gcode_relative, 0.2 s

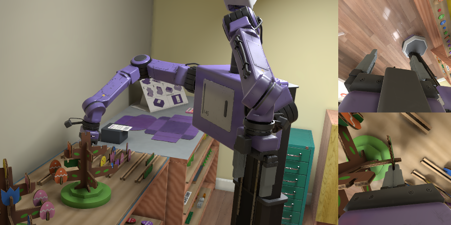R 510 -340 908, 18 1 -98, 3 -100 0, 5. L 333 484 1149, 0 0 -100, 0 -100 0, 94. Base. Camera 923 1194 1560, -44 -86 -27, -90 44 6

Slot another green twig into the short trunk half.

T1 G91 G1 X0.0 Y0.0 Z0.0 A0.0 B0.0 C0.0 S17.9
